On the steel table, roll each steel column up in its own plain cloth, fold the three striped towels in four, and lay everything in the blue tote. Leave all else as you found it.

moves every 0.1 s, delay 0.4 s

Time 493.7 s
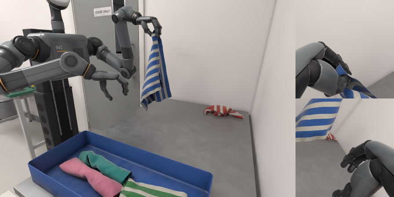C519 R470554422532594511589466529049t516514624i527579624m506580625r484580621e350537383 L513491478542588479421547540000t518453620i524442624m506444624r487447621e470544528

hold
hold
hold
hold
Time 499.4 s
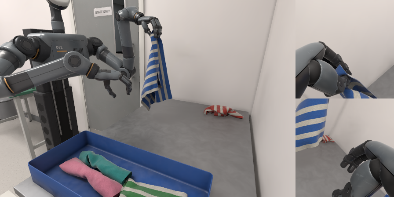C519 R474552424530592527594466511046t517516624i526578625m506579625r485578621e355542385 L511492477534589470435546560000t517453620i524442624m506444624r487447621e469545527

R507496504511506503500m500499500 L498500499501513501500e507495516
R508495504511506502500 L499500498500514500500e506496516
R508496504511506502500t500504500i500498500m500499500 L498500498500514500500e507495516
R507496504510506502500t500501500i500499500r500499500 L498500498500514501500e507494516
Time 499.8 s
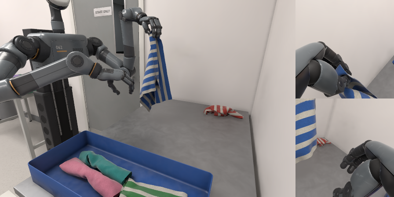C519 R477550426530588537595469498043t516518624i526577625m506577625r485578621e357545387 L511492476528589465447545572000t517453620i524443624m506444624r487447621e469545527

R507496504510507502500t500504500i500497500m500499500 L498500498501513501500e507493515
R507496504511507503500t500501500i500499500m500498500r500498500 L498500498501513500500e506492515
R507496504511506503500t500501500r500499500 L498500498500514500500e506492515
R507496504511506502500m500498500r500499500 L499500498500514501500e506490513
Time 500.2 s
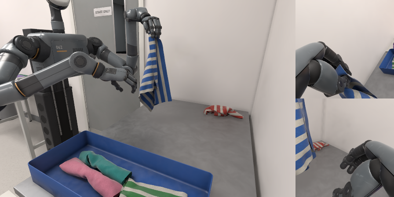C519 R480548428530582549595474484041t517518624i526575625m506576625r485576621e361548389 L509492475520590461462544582000t517453620i524443624m506444624r487447621e472543535

R508497504511506502500r500499500 L499500498500513501500
R507497504510506502500m500501500 L499499497500514500500
R507496504511506503500i500499500m500499500r500499500 L498500496500514500500e505491503
R507496504511507503500m500500501r500498500 L498500497501514500500e506489509
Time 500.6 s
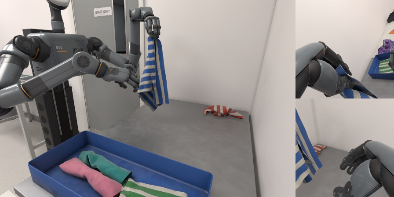C519 R484546431532574559594483470037t517520624i526574625m506574625r485574621e365552393 L508492473510591459482542589000t517453620i524443624m506444624r487447621e475539543

R507496504510507502500t500504500i500497500m500498500r500499500 L498500498501513501500
R506497504510506502500t500501500i500499500r500499500 L498500498500512501500e504490502
R504498502 L499500499500508500500
R501499501502501500500 L500500500
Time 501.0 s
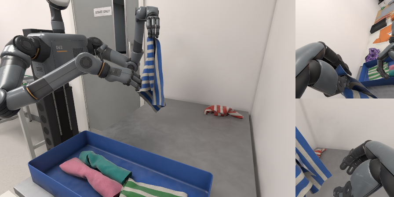C519 R487544432535566567592491461037t517520624i526574625m506574625r485574621e367555395 L508492472502591458498542591000t517453620i524443624m506444624r487447621e476536543

hold
hold
hold
hold
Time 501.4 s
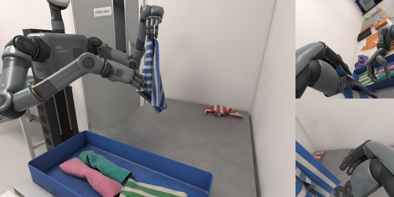C519 R490543434539558572588500453034t517522624i526572625m506572625r485572621e370557398 L507492472494591460514541590000t517453620i524443624m506443624r487447621e478532544

hold
R500500501 L500500501
hold
hold
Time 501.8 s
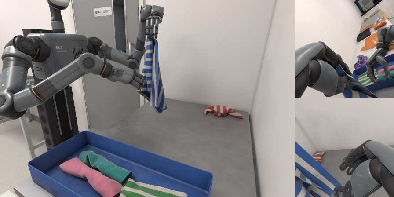C519 R490543434539557572588500453034t517522624i526572625m506572625r485572621e369557398 L507492472494591459514541590000t517453620i524443624m506443624r487447621e478532544

hold
hold
hold
hold
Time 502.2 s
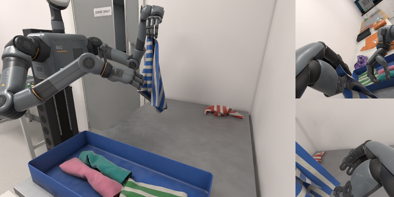C519 R490543434539557572588500453034t517522624i526572625m506572625r485572621e369557398 L507492472494591459513541590000t517453620i524443624m506443624r487447621e478532545

hold
hold
hold
hold
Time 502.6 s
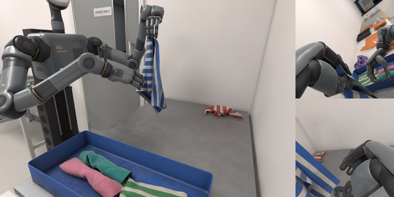C519 R490543434539557572588500453034t517522624i526572625m506572625r485572621e370557398 L507492472494591459513541590000t517453620i524443624m506443624r487447621e478532545

hold
hold
hold
hold
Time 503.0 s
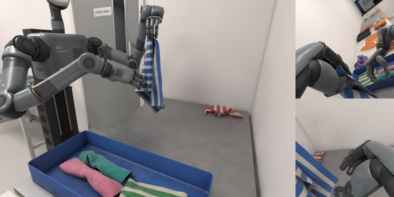C519 R490543434539557572588500453034t517522624i526572625m506572625r485572621e370557398 L507492472494591459513541590000t517453620i524443624m506443624r487447621e478532545

hold
hold
hold
hold
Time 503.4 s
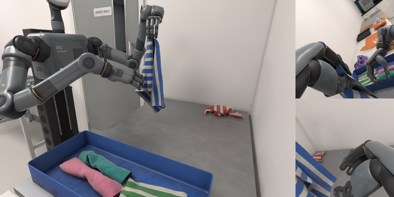C519 R490543434539557572588500453034t517522624i526572625m506572625r485572621e369557398 L507492472494591459513541590000t517453620i524443624m506443624r487447621e478532545

hold
hold
hold
hold
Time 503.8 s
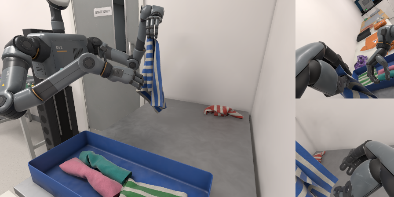C519 R490543434539557572588500453034t517522624i526572625m506572625r485572621e369557398 L507492472494591459513541590000t517453620i524443624m506443624r487447621e478532545

hold
hold
hold
hold
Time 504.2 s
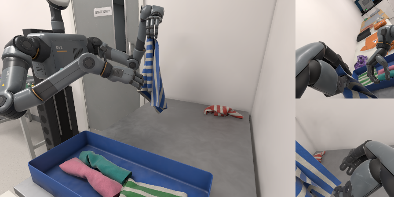C519 R490543434539557572588500453034t517522624i526572625m506572625r485572621e369557398 L507492472494591459513541590000t517453620i524443624m506443624r487447621e478532545

hold
hold
hold
hold
